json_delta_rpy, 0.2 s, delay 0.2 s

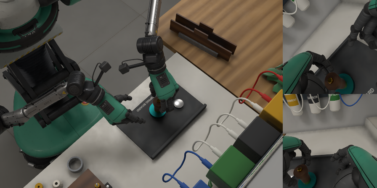R 544 129 108, 11 67 -74, 98 -18 -1, 55, tips 15 -1 125, 15 94 126, 6 44 75, -10 40 66, -22 39 59. L 562 216 89, -7 1 -100, -99 14 7, 47, tips 16 -16 124, 23 -77 125, 6 -78 125, -10 -40 66, -21 -39 60. Base. Camera 946 -171 1128, -37 30 -88, 63 78 0

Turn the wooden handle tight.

{"right": {"position": {"x": -0.2, "y": 2.7, "z": -3.5}}}
